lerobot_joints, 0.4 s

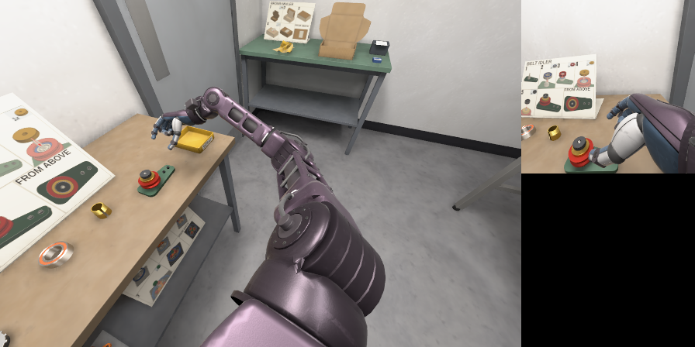R joints 37 56 -12 82 98 -62 13, 563 -305 137, 12 75 -66, 99 -3 14, 36, tips 13 6 105, 13 73 106, 5 36 62, -9 33 55, -18 33 50. Torso joints 621. Base. Camera 91 -71 481, 34 -58 -74, -86 -51 0
{"j1.pos": 37.3, "j2.pos": 56.0, "j3.pos": -12.4, "j4.pos": 81.6, "j5.pos": 98.0, "j6.pos": -62.0, "j7.pos": 12.7, "grip.pos": 45, "thumb_x.pos": 12.8, "thumb_y.pos": 5.9, "thumb_z.pos": 104.6, "index_x.pos": 13.0, "index_y.pos": 73.1, "index_z.pos": 105.7, "middle_x.pos": 4.9, "middle_y.pos": 36.3, "middle_z.pos": 62.0, "ring_x.pos": -8.6, "ring_y.pos": 33.4, "ring_z.pos": 55.3, "little_x.pos": -18.1, "little_y.pos": 33.1, "little_z.pos": 49.9, "t1.pos": 621.1, "forward.pos": 0.0, "left.pos": 0.0, "turn_left.pos": 0.0}

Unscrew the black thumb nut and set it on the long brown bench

{"j1.pos": 40.7, "j2.pos": 54.0, "j3.pos": -14.8, "j4.pos": 76.5, "j5.pos": 99.9, "j6.pos": -66.5, "j7.pos": 18.1, "grip.pos": 45, "thumb_x.pos": 12.9, "thumb_y.pos": 5.7, "thumb_z.pos": 104.6, "index_x.pos": 13.1, "index_y.pos": 73.3, "index_z.pos": 105.7, "middle_x.pos": 4.8, "middle_y.pos": 36.2, "middle_z.pos": 61.9, "ring_x.pos": -8.6, "ring_y.pos": 33.3, "ring_z.pos": 56.1, "little_x.pos": -17.6, "little_y.pos": 33.2, "little_z.pos": 49.6, "t1.pos": 621.1, "forward.pos": 0.0, "left.pos": 0.1, "turn_left.pos": 0.0}
